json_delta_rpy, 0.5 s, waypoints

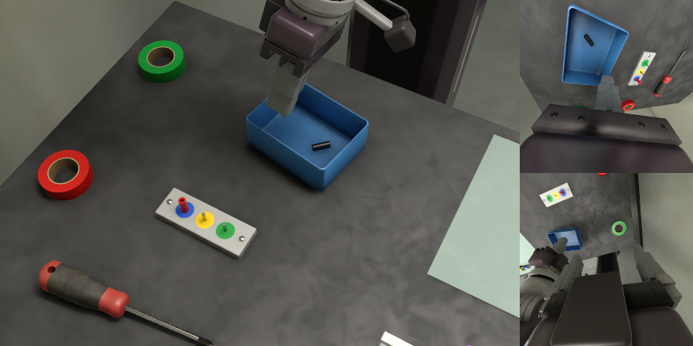R 405 -83 279, 0 0 -100, 0 -100 0, 94. L 388 86 94, 31 -13 -94, 95 13 29, 0. Camera 743 363 632, -41 -37 -84, -61 79 -5

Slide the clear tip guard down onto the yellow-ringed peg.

{"right": {"position": {"x": -0.2, "y": 0.2, "z": -0.4}}, "left": {"position": {"x": -1.8, "y": -13.9, "z": -16.0}, "rotation": {"roll": 0.3, "pitch": -2.9, "yaw": -11.3}}}
